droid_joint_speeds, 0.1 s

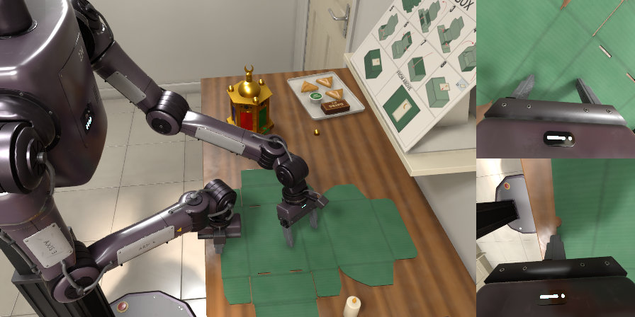R joints -3 0 -34 87 -3 -89 -53, 350 -6 876, -7 0 -100, 100 0 -7, 0. L joints 33 -4 -20 43 -32 -58 -5, 584 21 877, 15 -21 -96, -82 -57 0, 85. Torso joints 934. Base. Camera 381 -662 1796, 4 74 -67, 100 -8 -4

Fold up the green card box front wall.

[0.01, -0.01, 0.00, -0.01, 0.00, 0.00, 0.00, 1.00, 0.01, 0.00, 0.00, -0.01, 0.00, 0.00, 0.00, 0.23, -0.001, 0.000, 0.000, 0.00]
